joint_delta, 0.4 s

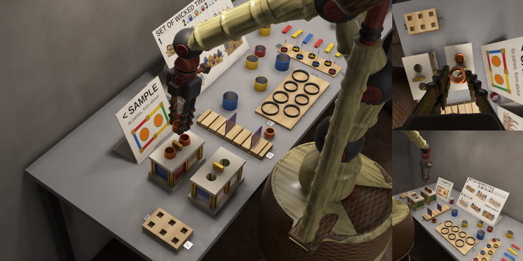R joints -20 -9 31 107 8 47 -73, 446 181 237, 2 12 -99, 100 -5 1, 34. Torso joints 254. Base. Camera -300 985 1398, 44 -52 -74, -75 -66 2

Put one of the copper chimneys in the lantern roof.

R449409535621516443465491 B500500500
